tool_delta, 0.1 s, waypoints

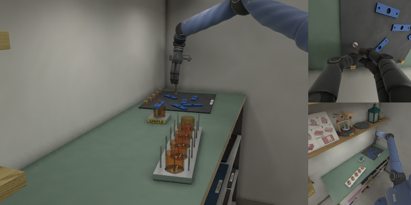R 127 328 1790, -12 96 -26, -20 -28 -94, 0, tips 0 -4 174, 15 6 176, -15 5 177. Base. Camera 415, 0 25 97, 100 0 0

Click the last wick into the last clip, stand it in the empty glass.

R499501500500500499500t500514492i500486494m500488494 B500500500
